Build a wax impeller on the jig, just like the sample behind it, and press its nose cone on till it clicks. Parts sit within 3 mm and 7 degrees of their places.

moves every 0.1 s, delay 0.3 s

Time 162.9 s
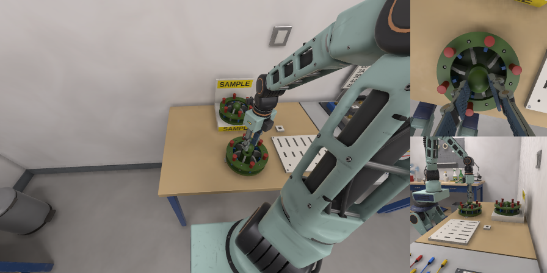C550 R548634353500600500585500553038e552506286

R500505500
R500510500
R500510500
R500509500
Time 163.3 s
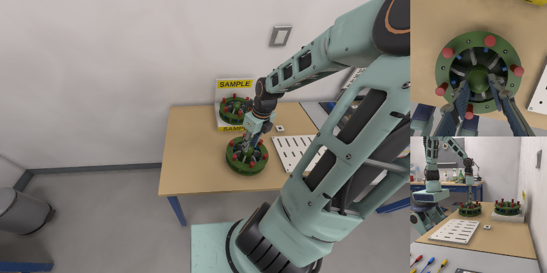C550 R548636353500600501585500553038e553507287

R500508500
R500507500
R500504500
hold
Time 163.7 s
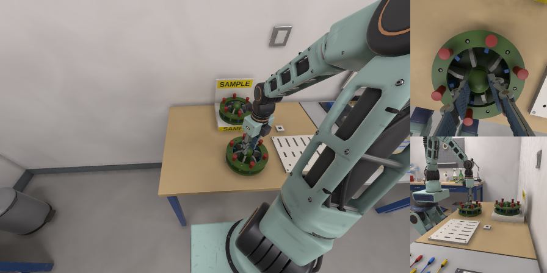C550 R548641353500600501585500553038e554508290

hold
R500501500
R500498500
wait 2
R500498500500500500514
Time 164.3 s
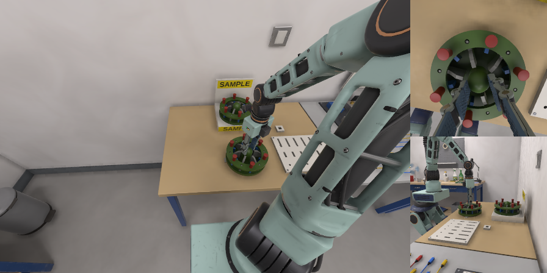C550 R548641353500600501585500553038e555509291

hold
hold
hold
R500498500
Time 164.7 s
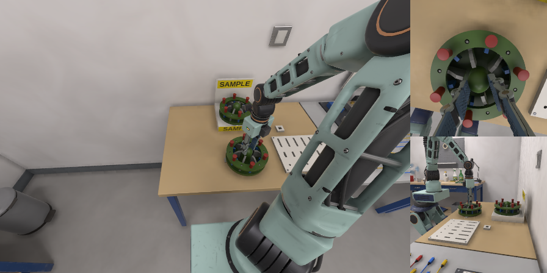C550 R548641353500600500585500553040e555508291

R500490500
R500479500
R500468499
R500460497
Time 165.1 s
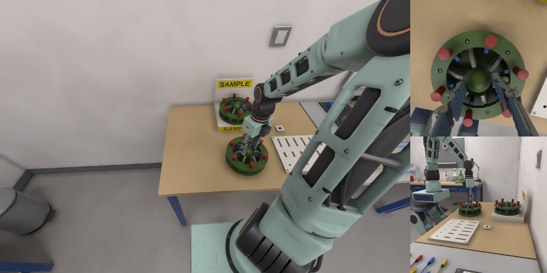C550 R548640353500600500585500553052e554508290

R500462495
R500468494
R501477492
R501485492
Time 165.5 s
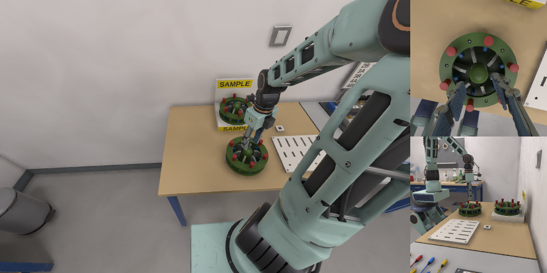C550 R548628352500600501585499553052e548504282

R500492495
hold
hold
hold
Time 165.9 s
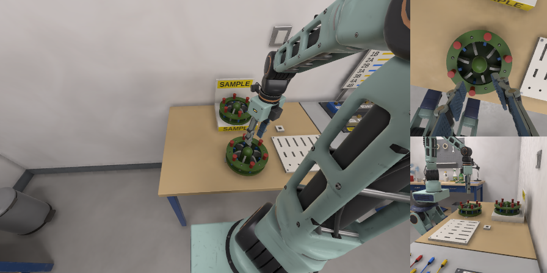C550 R548617349500600501585499553052e541501274

hold
hold
hold
hold
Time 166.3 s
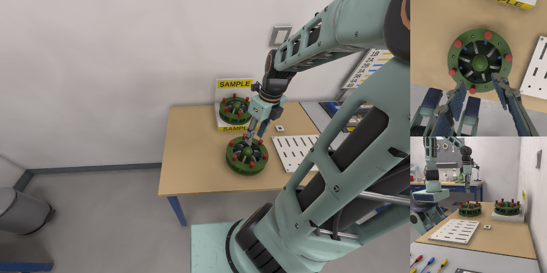C550 R548616349500600500585500553052e540501273

hold
hold
hold
hold
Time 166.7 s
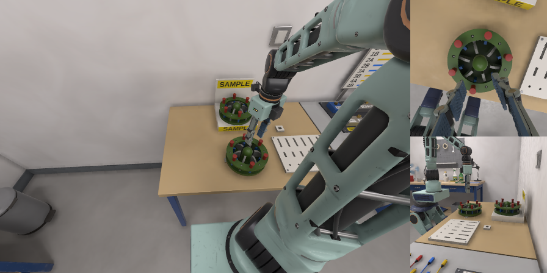C550 R548616349500600500585500553052e540501273

hold
hold
hold
hold
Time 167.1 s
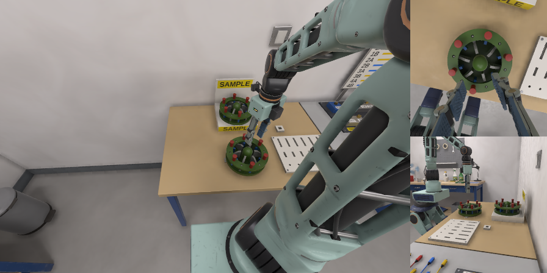C550 R548616349500600500585500553052e540501273

done
